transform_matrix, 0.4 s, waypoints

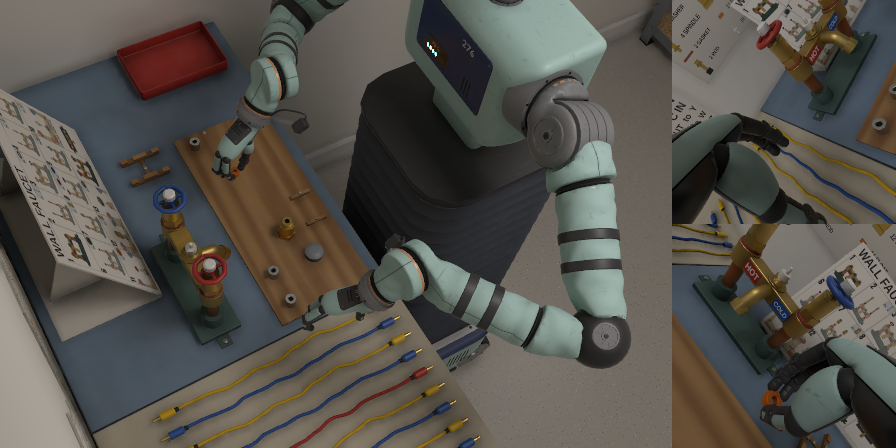R 419 -114 129, 0 0 -100, 98 19 0, 12, tips 13 26 104, 20 50 105, 5 51 105. L 412 238 153, 0 0 -100, -94 33 0, 71, tips 13 2 105, 20 -81 105, 5 -81 105. Base. Camera 813 695 1458, -32 -40 -86, -86 50 9
right matrix: -0.193 0.981 -0.004 0.419 0.981 0.193 -0.002 -0.114 -0.001 -0.004 -1.000 0.129; gripper: 0.012; thumb: 0.013 0.026 0.104; index: 0.020 0.050 0.105; middle: 0.005 0.051 0.105
left matrix: -0.334 -0.942 -0.004 0.412 -0.942 0.334 -0.002 0.238 0.003 0.003 -1.000 0.153; gripper: 0.071; thumb: 0.013 0.002 0.105; index: 0.020 -0.081 0.105; middle: 0.005 -0.081 0.105
base: 0.000 0.000 0.000

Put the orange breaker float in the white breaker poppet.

right matrix: -0.306 0.952 -0.002 0.509 0.952 0.306 0.000 -0.010 0.001 -0.002 -1.000 0.180; gripper: 0.000; thumb: 0.014 0.036 0.101; index: 0.019 0.047 0.104; middle: 0.005 0.047 0.103
left matrix: -0.335 -0.942 -0.004 0.412 -0.942 0.335 -0.002 0.239 0.003 0.003 -1.000 0.153
